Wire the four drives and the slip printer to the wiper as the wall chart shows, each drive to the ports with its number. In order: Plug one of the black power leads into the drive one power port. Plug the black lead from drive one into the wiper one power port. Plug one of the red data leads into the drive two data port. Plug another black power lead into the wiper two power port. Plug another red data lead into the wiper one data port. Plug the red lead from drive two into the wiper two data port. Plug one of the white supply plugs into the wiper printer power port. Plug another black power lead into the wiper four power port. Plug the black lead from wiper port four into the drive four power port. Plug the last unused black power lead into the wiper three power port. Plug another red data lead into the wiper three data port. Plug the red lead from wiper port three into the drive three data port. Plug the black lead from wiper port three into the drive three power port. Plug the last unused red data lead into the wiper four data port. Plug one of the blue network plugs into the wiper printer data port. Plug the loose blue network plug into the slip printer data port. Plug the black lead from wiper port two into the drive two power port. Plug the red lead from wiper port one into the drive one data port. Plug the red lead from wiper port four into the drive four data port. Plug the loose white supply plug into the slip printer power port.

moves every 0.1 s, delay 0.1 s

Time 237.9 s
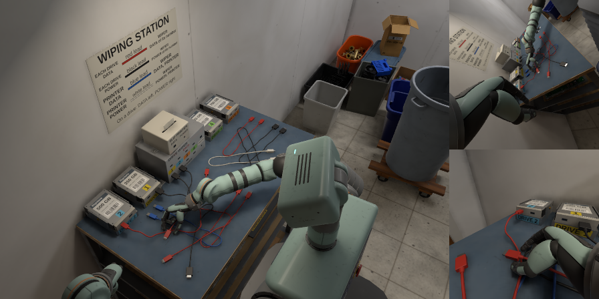C546 R449782423472571436408500540016t513519604i513560605m505537563e553746464 L427727347483599502484500401007t513475605i513446605m505463562e453731276

R499499495
R500499498
hold
hold
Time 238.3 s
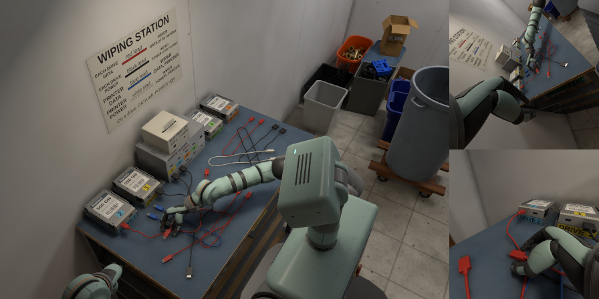C546 R448782421472571436408500540017t513519604i513560605m505537563e552746464 L427727347483599502484500401007t513475605i513446605m505463562e453731276

Rt500503500i500498500
Rt500508500i500492500
Rt500503500i500496500
Rt500509498i501492498m500500498
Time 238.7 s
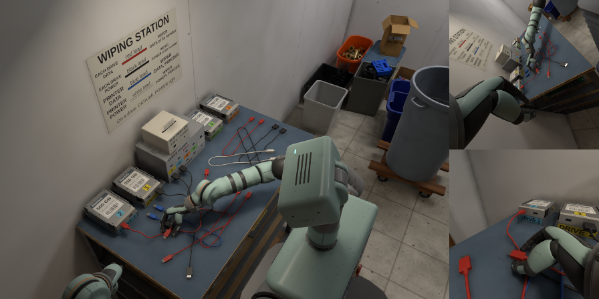C546 R448782421472571436408500540010t513523604i513556606m505537563e552746464 L427727347483599502484500401007t513475605i513446605m505463562e453731276

Rt501514496i502486496m500500497
Rt501514496
Rt500509498i501492498m500500497
Rt500506498i501494498m500500497
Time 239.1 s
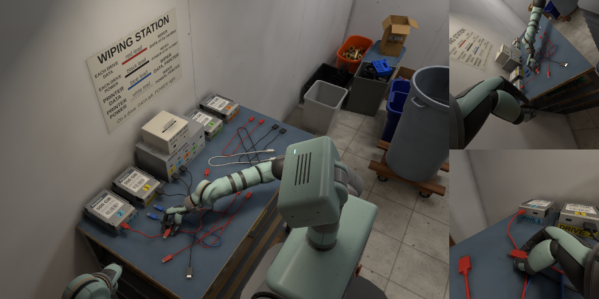C546 R448782421472571436408500540004t513528603i513552605m505537559e552747464 L427727347483599502484500401007t513475605i513446605m505463562e453731276

Rt500507498i501493498
Ri501492498m500500497
Rt500508498
Ri501491498m500500497
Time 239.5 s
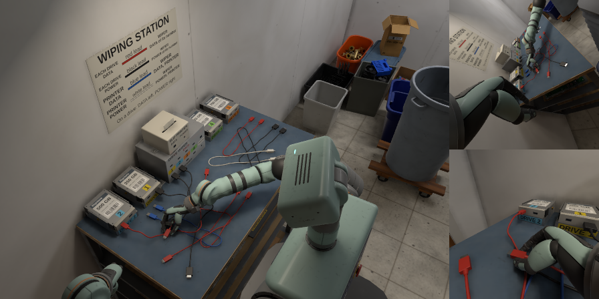C546 R448782421472571436408500540004t513528603i513552605m505537556e552747464 L427727347483599502484500401007t513475605i513446605m505463562e453731276

Rt501509497i502490497
R501497500t501510497i502489497m500500498
R502486500500501500500t501511497i502489496m500501498
R502473502500503500500i501488496
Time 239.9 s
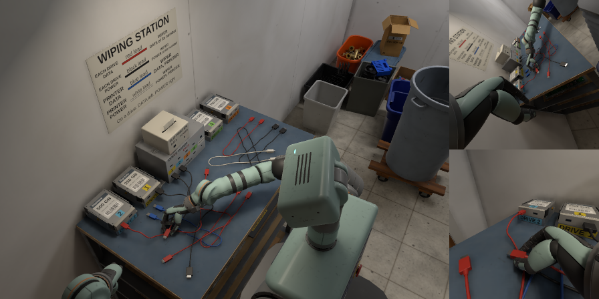C546 R448778422471571436409500541004t513528604i514552605m505537553e552746464 L427727347483599502484500401007t513475605i513446605m505463562e453731276

R504466510500512500500t501512497
R507465519499522501500t501513496i501488496
R508473525499527501500t501515495i502486495
R508481528499528501500t502517494i503483494
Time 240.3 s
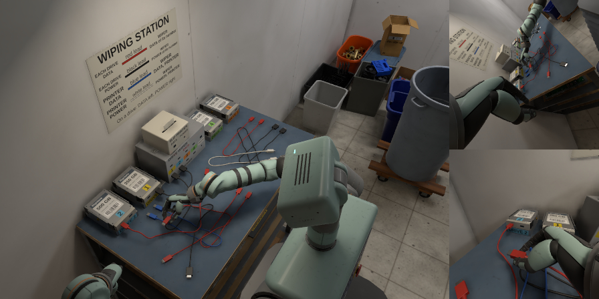C546 R450767429454571446424500565004t513528604i513552605m505538553e557749464 L427727347483599502484500401007t513475605i513446605m505463562e453731276

R508488529500529501500t502518493i503481493
R507491527500529501500t502519492i503481492
R507493526500529501500
R507494525500529501500e493515479
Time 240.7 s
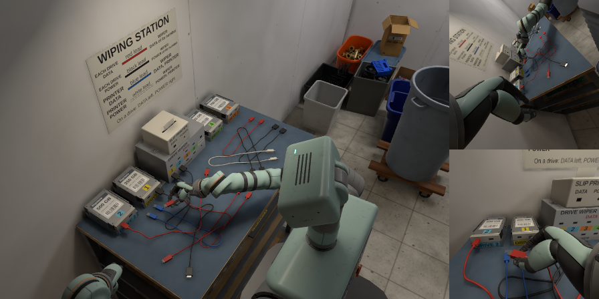C546 R452762442435569469458500591003t513529604i513551605m505538553e558757457 L427727347483599502484500401007t513475605i513446605m505463562e453731276

R506494525500529501500e489513477
R506494525501529501500e485512474
R506495525501529501500e483510473
R506494526501529501500e480507473
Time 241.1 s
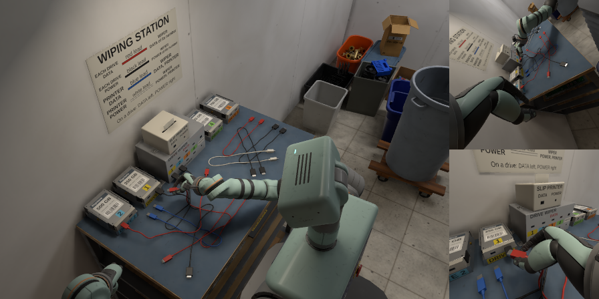C546 R454760454427568500499500600003t513529604i513551605m505538553e553762446 L427727347483599502484500401007t513475605i513446605m505463562e453731276

R506494528501529500500e478502475
R505495530501529500500e476498479
R504498534501528500500e476493485
R502502535501526500500e478490491
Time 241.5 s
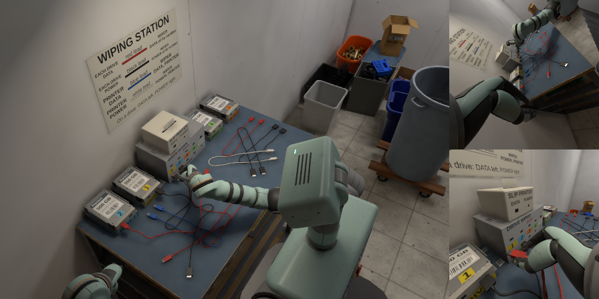C546 R456758471435568534545499589003t513529604i513551605m505538553e543761438 L427727347483599502484500401007t513475605i513446605m505463562e453731276

R498509528501517501500
R496515518500508500500
R498511509
hold
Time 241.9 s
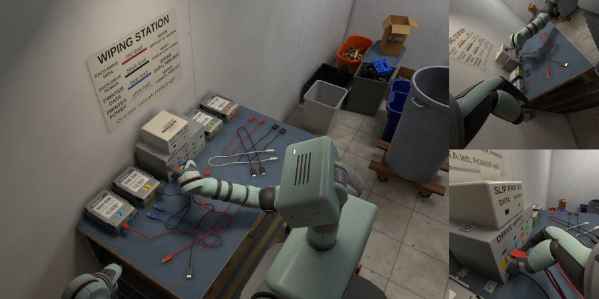C546 R455764478439568541556499583003t513529604i513551605m505538553e539758438 L427727347483599502484500401007t513475605i513446605m505463562e453731276

hold
hold
hold
hold
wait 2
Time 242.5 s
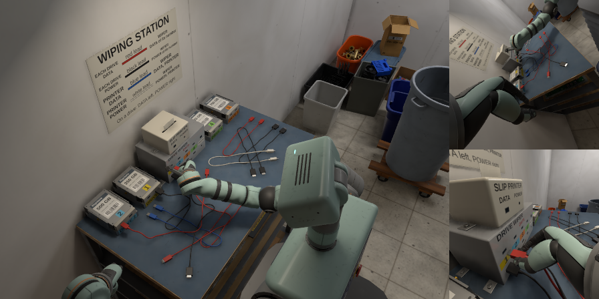C546 R455763478439568541555499583003t513529604i513551605m505538553e539758438 L427727347483599502484500401007t513475605i513446605m505463562e453731276

hold
R499498501500497497500
R497498503499494495500
R496498504499495496500
R497499504
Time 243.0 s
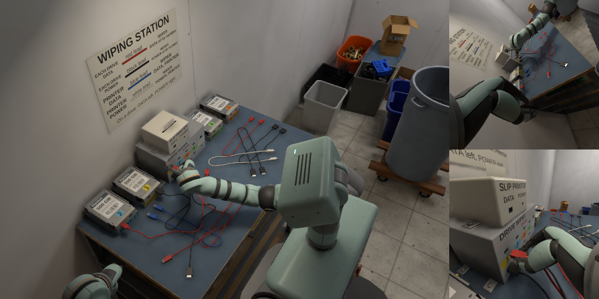C546 R454763479440571538551497586003t513529604i513551605m505538553e538757440 L427727347483599502484500401007t513475605i513446605m505463562e453731276

R499499503
R501499502500501500500
R501499502500504500500
R501499502500506500500
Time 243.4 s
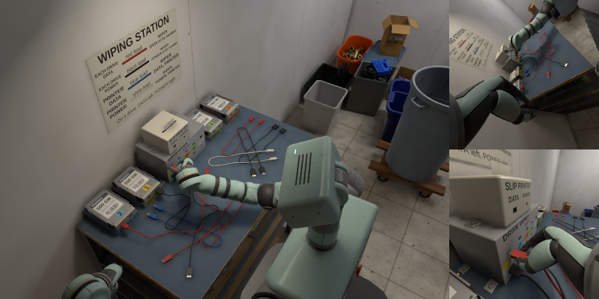C546 R453764480441571538551497586003t512529604i513551605m505538553e537756439 L427727347483598502484500401007t513475605i513446605m505463562e453731276

R500499501500508501500t505519493i503481492
R499499500500509501500
R498499499500508500500
R497499499500507500500
